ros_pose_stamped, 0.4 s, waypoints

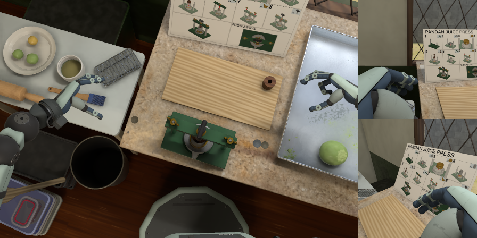R 470 -273 272, -15 74 -65, 99 17 -3, 62, tips 13 2 105, 20 77 105, 5 77 105, -8 34 56. L 472 270 272, 0 -77 -64, -100 0 1, 81, tips 13 10 103, 18 -89 104, 3 -89 105, -11 -90 102. Base. Camera 225 72 1093, 22 -1 -98, -2 -100 0
right_pose: {position: {x: 0.4701, y: -0.2727, z: 0.2721}, orientation: {x: -0.591, y: -0.691, z: -0.258, w: 0.327}}
right_gripper: {position: 0.0621}
right_thumb: {thumb_x: 0.0130, thumb_y: 0.0019, thumb_z: 0.1049}
right_index: {index_x: 0.0195, index_y: 0.0766, index_z: 0.1054}
right_middle: {middle_x: 0.0052, middle_y: 0.0765, middle_z: 0.1051}
right_ring: {ring_x: -0.0082, ring_y: 0.0338, ring_z: 0.0558}
left_pose: {position: {x: 0.4720, y: 0.2704, z: 0.2719}, orientation: {x: 0.641, y: -0.638, z: 0.300, w: 0.303}}
left_gripper: {position: 0.0806}
left_thumb: {thumb_x: 0.0126, thumb_y: 0.0103, thumb_z: 0.1033}
left_index: {index_x: 0.0177, index_y: -0.0890, index_z: 0.1043}
left_middle: {middle_x: 0.0033, middle_y: -0.0895, middle_z: 0.1053}
left_ring: {ring_x: -0.0105, ring_y: -0.0901, ring_z: 0.1021}
base: {forward: 0.0000, left: 0.0000, turn_left: 0.000}

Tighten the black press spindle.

finished: true
